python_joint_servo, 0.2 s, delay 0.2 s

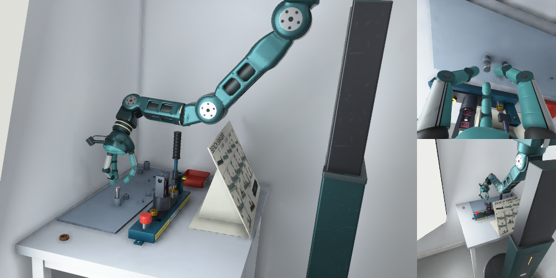R joints -4 32 60 39 -83 102, 562 101 105, 0 0 -100, -16 -99 0, 32, tips 0 -25 152, 21 12 153, -21 12 153. Torso joints 799. Base. Camera -79 1113 563, 31 -92 -25, -94 -34 8
arm.servo_j([-0.066, 0.554, 1.053, 0.681, -1.451, 1.773])
arm.gripper.move(0.032)
arm.move_thumb(0.000, -0.025, 0.152)
arm.move_index(0.021, 0.012, 0.153)
arm.move_middle(-0.021, 0.012, 0.153)
torso.move(0.799)
base.move(0.000, 0.000, 0.000)

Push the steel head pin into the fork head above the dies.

arm.servo_j([-0.065, 0.587, 0.895, 0.695, -1.355, 1.692])
arm.move_index(0.022, 0.012, 0.153)
arm.move_middle(-0.021, 0.012, 0.152)
